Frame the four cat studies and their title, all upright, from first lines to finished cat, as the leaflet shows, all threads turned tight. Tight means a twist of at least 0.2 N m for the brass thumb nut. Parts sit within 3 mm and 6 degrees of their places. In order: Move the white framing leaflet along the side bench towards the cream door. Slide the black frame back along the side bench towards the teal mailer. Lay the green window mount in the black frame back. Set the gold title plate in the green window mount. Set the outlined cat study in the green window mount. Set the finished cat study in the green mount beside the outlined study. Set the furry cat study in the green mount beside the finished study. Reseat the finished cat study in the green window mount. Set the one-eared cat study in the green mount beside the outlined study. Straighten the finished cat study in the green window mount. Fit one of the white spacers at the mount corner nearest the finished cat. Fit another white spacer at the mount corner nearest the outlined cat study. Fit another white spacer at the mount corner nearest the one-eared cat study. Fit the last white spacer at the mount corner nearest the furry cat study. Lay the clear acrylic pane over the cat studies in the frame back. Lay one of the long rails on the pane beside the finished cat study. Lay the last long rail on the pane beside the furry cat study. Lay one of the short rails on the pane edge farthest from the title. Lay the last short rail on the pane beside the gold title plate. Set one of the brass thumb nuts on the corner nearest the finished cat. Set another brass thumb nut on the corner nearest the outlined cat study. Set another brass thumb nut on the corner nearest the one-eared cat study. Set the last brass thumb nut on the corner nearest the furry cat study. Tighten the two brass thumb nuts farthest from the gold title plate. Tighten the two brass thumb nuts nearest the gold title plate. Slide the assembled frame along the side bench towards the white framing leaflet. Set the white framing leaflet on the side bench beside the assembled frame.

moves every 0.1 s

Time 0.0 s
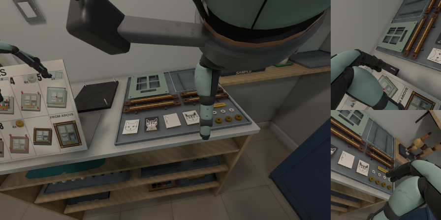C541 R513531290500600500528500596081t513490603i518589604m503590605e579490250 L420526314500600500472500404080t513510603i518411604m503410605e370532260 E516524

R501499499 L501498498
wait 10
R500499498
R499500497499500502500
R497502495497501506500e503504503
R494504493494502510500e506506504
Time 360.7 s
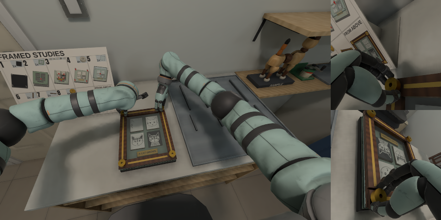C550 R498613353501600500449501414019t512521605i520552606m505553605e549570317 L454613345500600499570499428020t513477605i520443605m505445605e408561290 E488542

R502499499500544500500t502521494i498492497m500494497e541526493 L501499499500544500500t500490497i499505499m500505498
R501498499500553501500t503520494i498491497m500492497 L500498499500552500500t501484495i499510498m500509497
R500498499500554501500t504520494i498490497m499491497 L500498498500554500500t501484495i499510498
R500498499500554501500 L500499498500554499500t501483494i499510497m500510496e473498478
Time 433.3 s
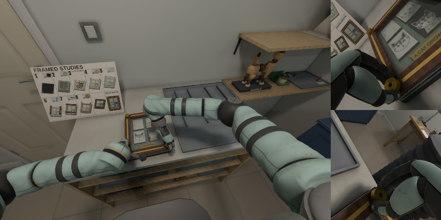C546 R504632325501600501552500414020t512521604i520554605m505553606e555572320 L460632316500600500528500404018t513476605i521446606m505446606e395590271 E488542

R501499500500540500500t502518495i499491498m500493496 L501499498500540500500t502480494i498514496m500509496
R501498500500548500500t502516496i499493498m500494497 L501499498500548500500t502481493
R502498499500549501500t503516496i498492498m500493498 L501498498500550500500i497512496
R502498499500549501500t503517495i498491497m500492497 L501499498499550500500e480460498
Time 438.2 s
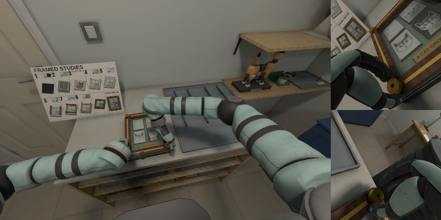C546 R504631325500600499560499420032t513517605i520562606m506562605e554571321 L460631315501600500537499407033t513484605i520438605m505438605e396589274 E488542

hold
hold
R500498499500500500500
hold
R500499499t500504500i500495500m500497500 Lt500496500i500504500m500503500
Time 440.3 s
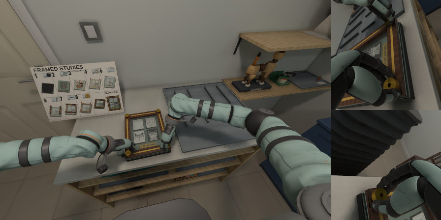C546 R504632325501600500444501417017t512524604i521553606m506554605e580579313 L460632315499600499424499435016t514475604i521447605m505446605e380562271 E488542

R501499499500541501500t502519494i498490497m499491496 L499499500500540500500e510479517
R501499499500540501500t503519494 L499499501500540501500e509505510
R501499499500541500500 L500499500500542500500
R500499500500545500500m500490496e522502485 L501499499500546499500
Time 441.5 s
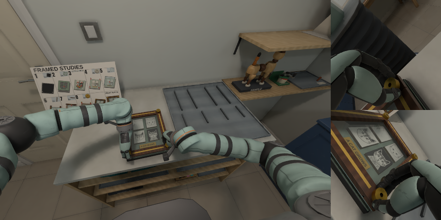C546 R504632325499600499456500590016t512525604i521553606m506554605e587601295 L460632316501600500480500598016t515475605i521447605m505446605e410563294 E488542

R501499498501541499500 L501499499500542501500
R500499498501522499500 L500499499500523501500
L500498499501507501500
hold
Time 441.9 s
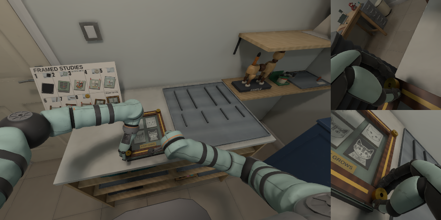C546 R504632325498600500502500600016t512525604i521553606m506554605e575611288 L460632316501600500527500596016t514475605i521447605m505446605e416563297 E488542

hold
R500499499500500499500
Lt498482494
hold
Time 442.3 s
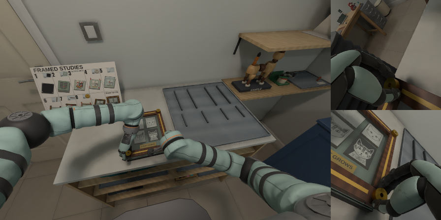C546 R504632325499600500502500600016t512524604i521553606m506554605e574611288 L460632316500600500527500596016t514475605i521447605m505446605e416563297 E488542

hold
R500499498500498500500t502511497i499494498m500494498 L499498499500499500500t499489497i499506498m500506498
R499498498500496500500t500502500i500499500m500499500 L498498499500497500500t500498500i500501500m500501500
R499498498500496500500t500499500i500501500m500501500 L499498499500495500500t501501500i500499500m500499500
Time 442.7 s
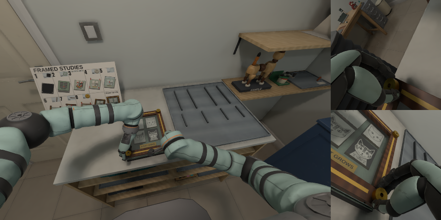C546 R504632325500600500499500600018t512524605i521553606m506555605e575611289 L460632316500600500525500597017t512476605i521447605m505445606e416563296 E488542

R499497498500492500500t500499500i500501500m500501500 L499497499500492500500t501501500i500498500
R499494499500474500500t500498500i500502500m500502500 L499494499500474500500t501502500i500498500m500499500
R499491499500455500500t500498500i500502500m500502500 L499491499500455500500t501502500i500497500m500498500
R500492499500446500500t500493499i499508499m500506499 L499493499500447500500t500506500i500493500m500494499
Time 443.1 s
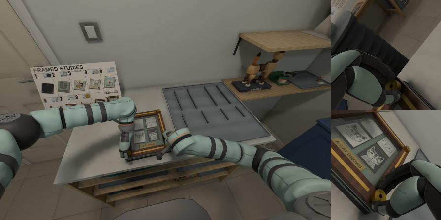C546 R504631325500600500471500596022t512522605i521556606m506557606e586601295 L460631316500600500497500600021t513478605i521445606m505443606e409562294 E488542

R501496499499444500500t500495499i499506499 L499496499500445500500i499494500m500494499
R501498499499444500500t501496500m500503500 L499498498500444500500m500497500e462500476
R500497500499445501500 L499499498500444499500
R500497501500445502500 L499499499501444499500
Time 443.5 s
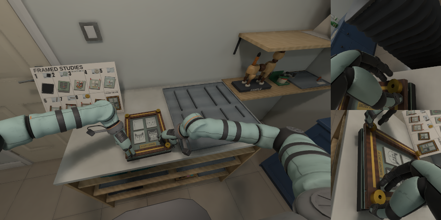C546 R504630325502600500410502543033t512517604i520562605m506562605e597583302 L459630316499600500424499565032t513483605i520439606m505438605e393562284 E488542

R500497501500445502500 L499499499501445499500
R499497500499448501500 L499499499500448500500e478482481
R499497500499450500500e472499517 L500499499500450500500
R500498500499454500500 L501499498501454499500e490484491
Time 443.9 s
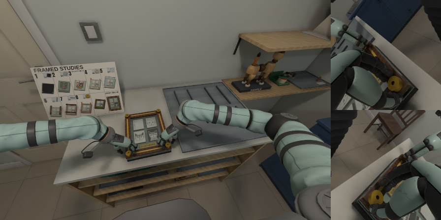C546 R504630325501600500410501457033t513516605i520562605m506562605e590578309 L459630316498600500402498481032t513483605i520439606m505438606e383555276 E488542

R500498499499458500500 L502498496500459498500e489511485
R499498499500459500500 L502498497500460499500e490537479
R499498499500455500500 L500499499501455500500
R500498499500449500500 L499498500501448500500
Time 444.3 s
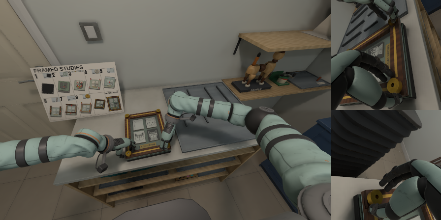C546 R504630325500600499456499410033t513516605i520562605m506562605e576576316 L460630315499600499433498426032t513483605i520439606m505438606e380566269 E488542

R500499499501446500500 L500498501501444500500
R500499499501445499500 L501499501501444501500
R500501499501445499500 L501501500501444501500
R500503499501447499500 L501502499501447501500
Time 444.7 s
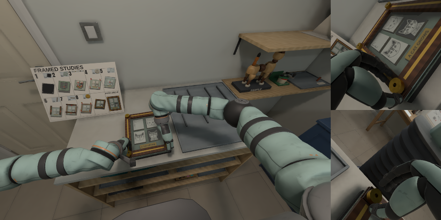C546 R504630325500600500536500407033t513516605i520562605m506562605e558572320 L460631316501600499511499401032t513483605i520439606m505438606e390582272 E488542

R501502499501466499500 L502501499501466502500
R501499499501488500500
R500499499500498500500 L501499499500498501500
R500499499
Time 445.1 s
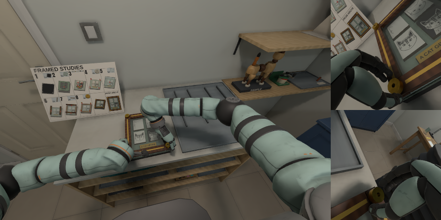C546 R504631325500600500563500422033t513516605i520562605m506562605e553571320 L460631316501600500540500408032t513483605i520439606m505438606e397589274 E488542

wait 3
L501499499
hold
hold
R502501499501501500500t500503500i500498500m500497500 L502501499t500495500i500503500m501503500
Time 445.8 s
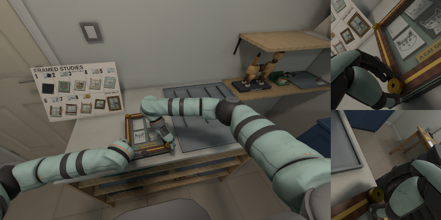C546 R504631325500600500563500422033t513516605i520562605m506562605e553571320 L460631316500600500540500408032t513483605i520439606m505438606e397589274 E488542

R503502500501502500500t500506500i500496500m500495500 L503502499500501501500t500493500i500506500m501506500
R502501500501502500500i500496500m500494500 L502501499500502501500t500493500
R501500499500503500500t500505500i500496500m500494500 L501500499500502500500t500494500i500506500m500506500
R501500498500504500500t500505500i500496500m500494500 L500499499500503500500t500500499i500506500m500506500
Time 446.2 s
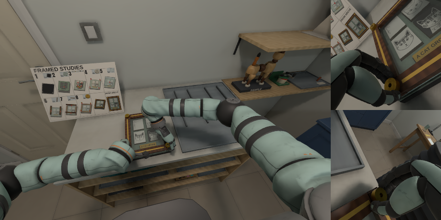C546 R504632326501600501560500420022t513522605i520558605m506556606e554572320 L460633316500600500538500407020t513477605i520445606m506444606e397589274 E488542

R500499499500504500500i500496500m500499500 L500499499500505500500i500506500m500501500
R500499499500505500500t500499499i500496500 L500499499500506500500t500493498i500503499m500503498
R500499499500509500500t500501499i500499500m500498499 L500499498500509500500t501485497i499505498m499505498e492491500
R501499499500525500500t500508498i499497499m499493498 L500499498500524500500t501478494i498508497m499508497
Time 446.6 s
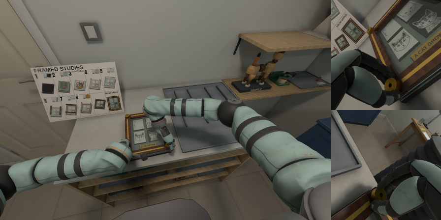C546 R504632325501600501554500416021t513522605i520555605m506556606e555573320 L460633316500600500530500405019t513478604i520447606m506446605e395587274 E488542

R501499499500540500500t501515497i499495499m499491497 L500499499500540500500t501479493i498510496m499509496
R501499500500547500500t502513497m499493498 L500499499500548500500
R501499500500549500500t503515496i499495498 L500499499500550500500e474464491
R501499499500549500500t503516495i499494498m500493497 L500499499500549500500
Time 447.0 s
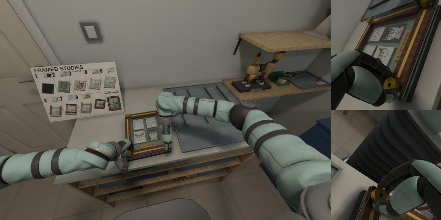C546 R505632326502600500488500401017t512524604i520554605m505553605e567576318 L461633315499600500463499407016t514475604i520446605m505446605e383574270 E488542

R501499499500549501500t503517495i499493498m500492497 L500499499499548500500
R502498499500544501500t504519493i499492497m500491496 L500499499499545499500
R502498498500540501500t504519494 L500499499500540499500t500482494e508458520
R501499498500538500500 L499499500500537500500
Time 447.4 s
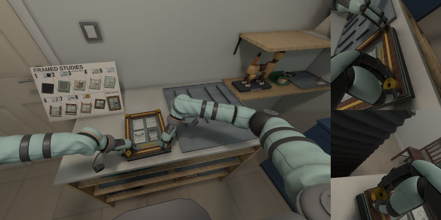C546 R504632325501600500434500425016t512525604i520554605m505553605e583579312 L460633315499600500416499445016t513475604i520447605m505446605e382557274 E488542

R501499498500537500500t504518494 L499499501500536500500e511489514
R501498498500537500500 L500499500500536500500
R501499498500540500500e523504485 L500499499500541500500
R501499498500545500500 L500499500500546500500
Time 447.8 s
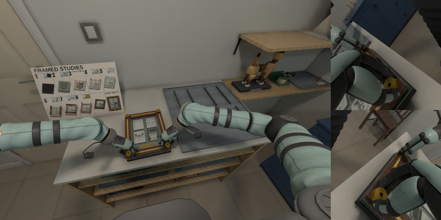C546 R504633326501600499402501480016t512525604i520554605m505553605e593580307 L460633316499600501400499505016t514475604i520446605m505446605e386557279 E488542

R501499498500548500500 L501499500500549499500
R501499497501548501500e508518484 L501499499500550500500
R500499497501549501500 L501499499500550500500t498482494
R500499497500550501500 L501499499500550501500
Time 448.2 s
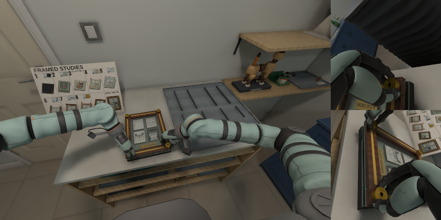C546 R505633325501600499409501542016t512525604i520555605m505553605e597586300 L460633316501600501423500564016t514475604i520446605m505446605e397562287 E488542

R499499497500550500500 L501499499500549501500e537499523
R499499498501549500500 L501499499500550500500
R499498498501549500500 L501499499500550500500
R499498498501549499500e451545477 L501499499500549501500
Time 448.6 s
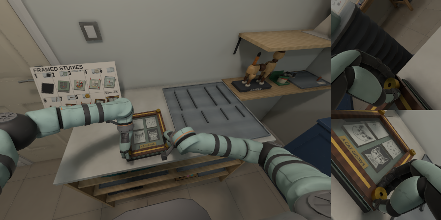C546 R505632325499600498471501596016t512525604i520555605m505553605e585601295 L460632316502600500496500600016t514475604i520446605m505446605e411562295 E488542

R499498498501535499500 L501499498500535501500
R499498498501515499500 L501499498500516501500
hold
hold
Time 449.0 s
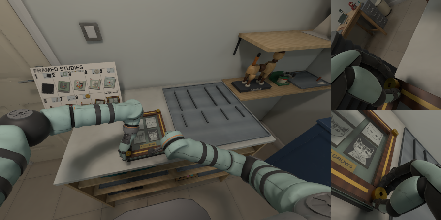C546 R505633325499600499502501600016t512525604i520555605m505553605e575611289 L460633316501600500527500596016t514475604i520446605m505446605e417561297 E488542

R500498499501498500500t504516495m500492497 L501499498500499500500t498483495i499509498m500508497
R500498499500496500500t502507498i499496499m500496499 L501499498500497500500t499492498i499504499m500504499
R500498499500496500500t499500500i500501500m500501500 L501498498500496500500t500501500i500499500m500499500
R499497499500492500500t499499500i500501500 L501497499500492500500
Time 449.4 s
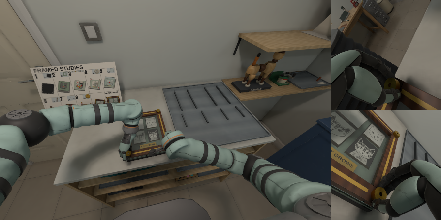C546 R505633325499600500498500600018t513524604i520555605m505553606e577609290 L460633316501600500523500597018t513476605i520446605m505445605e416561297 E488542

R499493499500474500500t499499500i500502500m500502500 L500494499500474500500t500501500i500498500m500498500
R500490499500455500500t500498500i500502500m500502500 L500491499500455500500t500502500i500498500m500498500
R501492499500446500500t500496500i500504500m500503500 L500493498500447500500t500504500i500497500m500496500e466497485
R500496499499444501500t500494500i500505500m500507499 L499497498500445500500t500506500i500495500m500495500e463498481
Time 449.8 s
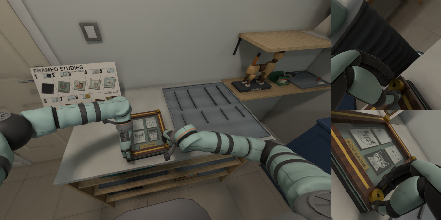C546 R504630325500600499452501588022t512523604i520558605m505556606e591595297 L460630316501600500476500597022t513478605i520443605m505443605e406560293 E488542

R500498499499445501500i500503500m500506499 L498499499500445500500
R500497500500445501500t501497500m500503500 L498498499500445500500t499503500
R500498501500445501500 L499498498500445499500
R500498501499446501500 L499499498500446499500e472490476
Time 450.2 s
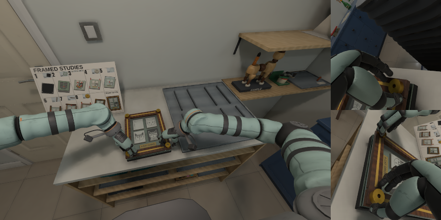C546 R505630325501600500401501513032t513517604i520561605m505562605e597579304 L460630316499600501408499538032t513483605i520439606m505438606e390559282 E488542

R500497500499450501500 L499499499500450500500
R500497500499454501500 L500499499501454500500
R500499499500458500500 L501499498501459499500
R500498499500462500500 L502498496500464498500e493499492
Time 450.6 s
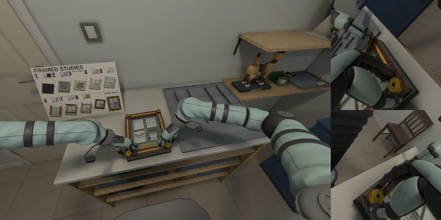C546 R505630325501600500416500446031t513517604i520561605m505561606e588577311 L460631316499600501405499469032t513483605i520439606m505438606e384549278 E488542

R500498499500465500500 L503498496500466499500e488529483
R499499499500463500500 L501499499500462500500e490543481
R499499499500456499500 L499499500501454500500
R499498499501449499500 L499498500501447500500
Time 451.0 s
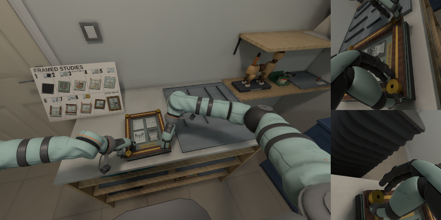C546 R505630326500600499452500412031t513517604i520561605m505561606e574575317 L460631315499600499431498428032t513483605i520439606m505438606e380564271 E488542

R500498499501445500500 L500498501501444500500
R501499499500445500500 L501499501501444501500
R501502499500445499500 L502501500501445501500e537534520
R501503499501452499500 L502503499501452501500
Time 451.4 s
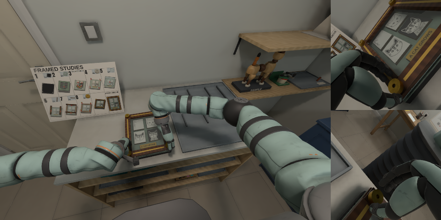C546 R505631325500600500542500409031t513517604i520561605m505561606e557571320 L460631316501600499517499401032t513483605i520439606m505438606e391580275 E488542

R500501499501473499500 L502501499501473502500
L502500498500492502500
R500499498501499500500 L501499499
hold
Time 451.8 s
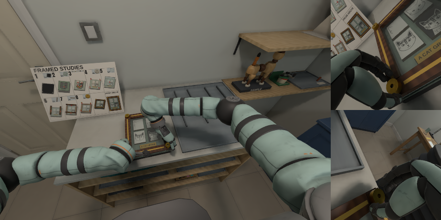C546 R504631325501600500563500422031t513517604i520561605m505561606e553571321 L460631316500600500540500408032t513483605i520439606m505438606e397585278 E488542

hold
R501501500500502500500t500504500i500497501m500496500 L500501499500501500500t500495500i500505500m500504500
R501502500500503500500t500505500i500496501m500494500 L500502498500502500500t500494500i500506500m500506500
R501501499500503500500t500505500i500496500 L500502498500502500500t500494500i500506500
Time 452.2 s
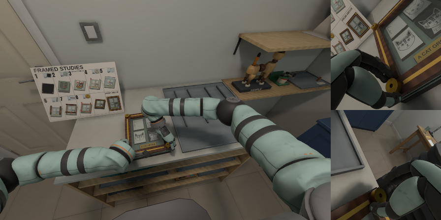C546 R504632326501600500561500421026t513520604i520559606m505558606e554571320 L460632316500600500539500408025t513480605i520442606m505441606e397585277 E488542

R501500499500503500500t500505500i500494500m500494500 L500501499500502500500t500494500i500506500m501506500
R500500499500504500500t500504500i500494500m500494500 L500499499500503500500t500495500i500506500m501506500
R500499499500505500500t500499500i500494500m500497500 L501499499500505500500t500500499i500506500m500503500
R501499499500505500500t500501500i500498500m500498499 L501499499500506500500t500493498i499504499m499504498
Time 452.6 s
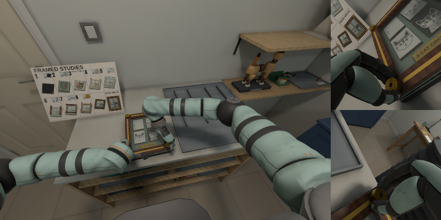C546 R504632326501600500556500417020t513522605i521554606m505554606e554572320 L460633316500600500534500406019t513478605i521446606m506445606e396584277 E488542

R501499499500509500500t500508498i499496499m500495498 L501499499500509500500t501485495i498507497m499507496
R500499500500525500500t501516495i498493497m500492496 L501500498499524500500t502479493i498510496m500509496
R500499500500540500500t502521493i498491496m500490495 L500499498499540500500e472473489
R501499499500547500500t502517495i498492497m500490496 L500499498500548500500i498511497
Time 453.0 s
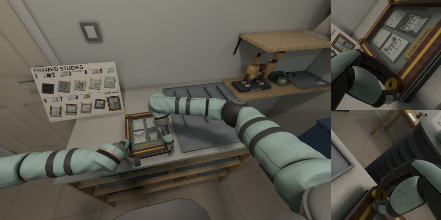C546 R504632326501600500524500403017t513524604i520553605m506554605e560573320 L460633316499600500499500400016t513475604i520446606m505447605e388578274 E488542

R501499499501549501500t501514496i499493498m499491497 L501499499500550500500
R500498499501549501500t502516495i499492498m499490496 L501499498499550500500i498511496
R501498499500547500500t502518494i499491497e537512486 L500500498499548499500e492460504
R501499499499541501500 L500500498499542499500
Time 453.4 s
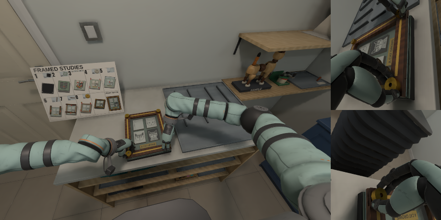C546 R505632325501600500452501412017t513524604i521553605m505554605e576578315 L460633315499600500432499427016t512475604i520446605m506447605e381562271 E488542

R501499500500536501500 L501499498500536499500e511457521
R500498500500533500500 L500499498500533500500e517457524
R500498499500531500500 L499499500500530501500e514482516
R501498499501529500500 L499499500500529501500t503484495i499510497m499508497
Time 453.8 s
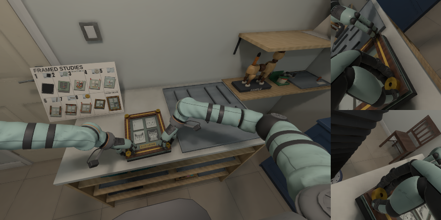C546 R504633325501600499415500448016t513525604i521553605m505554606e587580310 L460633316499600500405499469016t513475604i520446605m506447605e385548279 E488542

R500498499501529500500 L499499499500530500500t502482494i498511496m499508496
R500499499500535500500 L499499498500537500500t501482494
R500499499500543500500 L500499498500544500500i498512496
R501499499500547500500e514509486 L500499499500548500500
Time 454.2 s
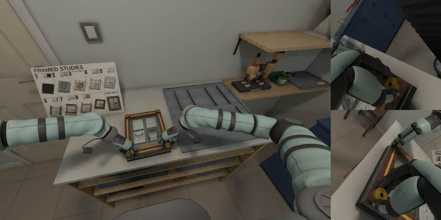C546 R504633326501600499400501499016t513525604i521553605m505554606e596580305 L460633316500600501403500523016t513475604i520445605m505447605e388558281 E488542

R501499498500548500500 L500499499500550500500
R501499498501549500500 L500499499500549501500
R501499498501549499500 L500499499500549501500t501484495i499512497m500508497
R500499499501549499500e478536488 L500499498501549501500e536499522
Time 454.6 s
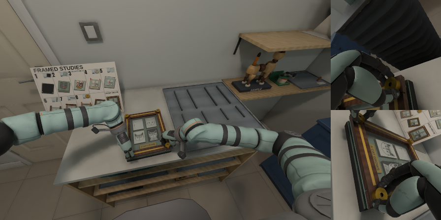C546 R504632325500600499425501566016t513525604i521553605m505555606e595590299 L460633316501600500445500583016t513475604i520445605m505447605e402562290 E488542

R500499499501549499500 L500499498501549501500t501487497i499510498m500506498
R501499499501549499500 L499499499500548501500t501488497
R500499499500549499500 L499499499500548500500t501487496i498509497
R500498498501535499500 L499499500500534500500t500485495i498512496
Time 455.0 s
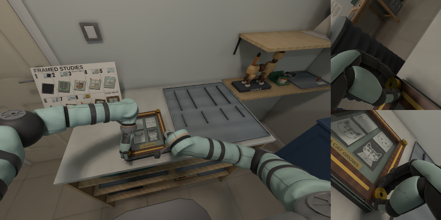C546 R504633326498600499490501599016t514525604i521553605m505554605e579607292 L460633316501600500515500599018t514476605i520443607m505448605e415561297 E488542

R500498498501514498500 L498499500500515501500t499483494i499515495m500506498
Lt499482494i499517495
Lt499482494m500506497
Rt501515495i498491497 Lt500484495i498514496
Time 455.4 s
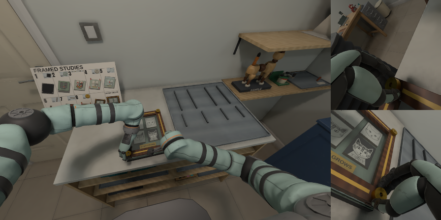C546 R504633325498600500503500600016t514525604i521554605m505554605e575611289 L460633316501600499528501596017t513475604i521443606m505448605e417561297 E488542

R501499499500498499500t500507498i499496499m500495498 L499499500501498500500t500493498i499506498m500503499
R501499499500496499500t500499500i500501500m500501500 L499499500501496500500t500501500i500499500m500500501
R501498499500495499500t500499500 L499499500501495501500i500499500m500499500
R501498499500494499500t500499500i500502500m500502500 L499498499501494501500t500502500i500498500m500498500
